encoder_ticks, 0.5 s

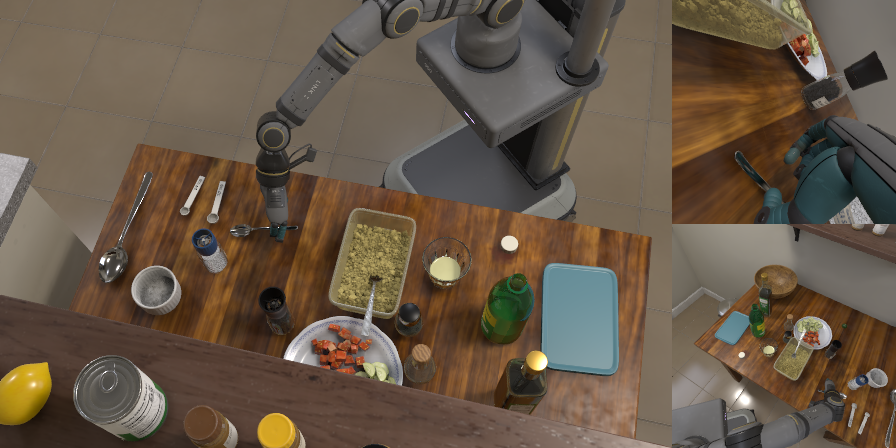R joints 0 57 5 66 -140 -37 87, 646 109 21, 17 -9 -98, 46 89 0, 18, tips 14 18 91, 14 60 91, 5 36 63. Torso joints 509. Camera 798 796 1398, -17 -41 -90, -86 51 -7
2051,2695,2107,2794,456,1628,3034,18,14,18,91,14,60,91,5,36,63,509

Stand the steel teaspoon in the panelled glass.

2054,2730,2112,2780,468,1645,3011,12,15,19,91,14,57,91,4,36,63,509
